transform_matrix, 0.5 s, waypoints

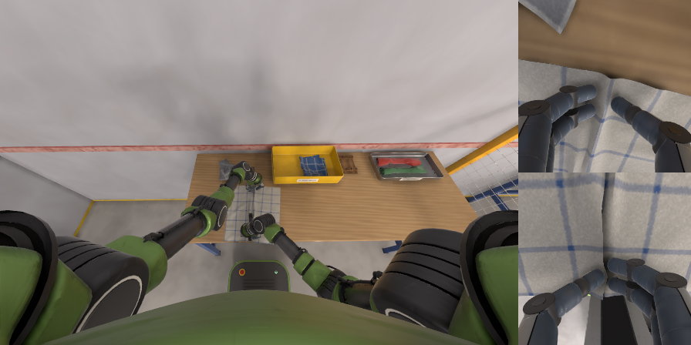R 301 41 15, 1 -3 -100, 6 -100 3, 3, tips 0 -9 142, 12 12 145, -12 10 144. L 580 27 16, 0 3 -100, 6 -100 -3, 15, tips 0 15 144, 12 -17 146, -12 -17 146. Base. Head 0 58. Camera 100 0 978, 53 0 -85, 0 -100 0
right matrix: 0.998 0.056 0.005 0.301 0.056 -0.998 -0.031 0.041 0.004 0.031 -1.000 0.015; gripper: 0.003; thumb: 0.000 -0.009 0.142; index: 0.012 0.012 0.145; middle: -0.012 0.010 0.144
left matrix: 0.998 0.064 0.000 0.580 0.064 -0.998 0.026 0.027 0.002 -0.026 -1.000 0.016; gripper: 0.015; thumb: 0.000 0.015 0.144; index: 0.012 -0.017 0.146; middle: -0.012 -0.017 0.146
base: 0.000 0.000 0.000
head: -0.001 1.014

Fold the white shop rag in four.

right matrix: 0.998 0.056 0.004 0.301 0.057 -0.998 -0.032 0.041 0.002 0.032 -0.999 0.012; gripper: 0.002; thumb: 0.000 -0.008 0.143; index: 0.012 0.010 0.145; middle: -0.012 0.009 0.144
left matrix: 0.998 0.065 -0.002 0.578 0.065 -0.997 0.028 0.027 -0.001 -0.028 -1.000 0.012; gripper: 0.000; thumb: 0.000 0.004 0.140; index: 0.012 -0.006 0.143; middle: -0.012 -0.006 0.143
